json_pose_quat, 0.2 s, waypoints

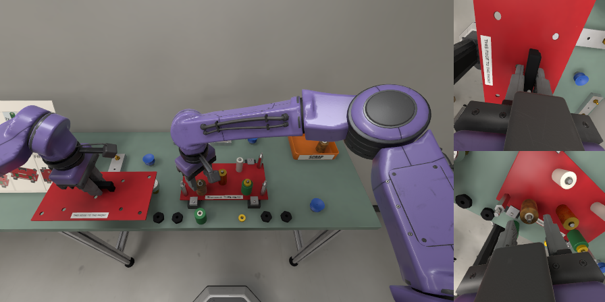R 439 79 108, -1 0 -100, 71 -71 0, 46. L 392 340 152, 0 0 -100, 100 1 0, 20. Base. Head 0 52. Camera 126 2 637, 62 0 -78, 0 -100 0
{"right": {"position": [0.439, 0.079, 0.108], "rotation": [0.000, 0.923, 0.384, -0.004], "gripper": 0.046}, "left": {"position": [0.392, 0.340, 0.152], "rotation": [0.001, -0.705, -0.709, -0.001], "gripper": 0.020}, "base": [0.000, 0.000, 0.000], "head": [0.000, 0.901]}

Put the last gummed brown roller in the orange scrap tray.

{"right": {"position": [0.441, 0.082, 0.073], "rotation": [-0.001, 0.923, 0.384, 0.002]}, "left": {"position": [0.391, 0.339, 0.154], "gripper": 0.000}, "head": [-0.003, 0.900]}
